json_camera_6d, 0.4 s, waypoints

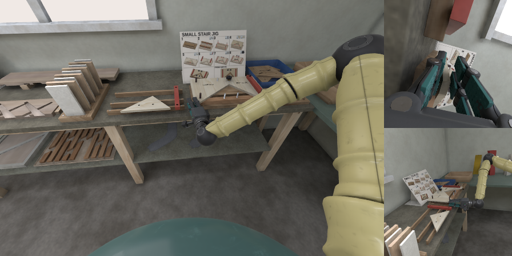R 2 -129 779, -25 -69 67, 0 -70 -72, 18. Base. Head -2 45. Camera 494, 0 -71 -71
{"arm": {"position": [0.002, -0.129, 0.779], "rotation": [-0.968, 0.180, -0.174, -0.001, -0.697, -0.717], "gripper": 0.018}, "base": [0.000, 0.000, 0.000], "head": [-0.041, 0.784]}

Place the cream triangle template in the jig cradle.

{"arm": {"position": [0.002, -0.126, 0.776], "rotation": [-0.968, 0.182, -0.173, -0.003, -0.698, -0.716], "gripper": 0.027}, "base": [0.000, 0.000, 0.000], "head": [-0.041, 0.783]}
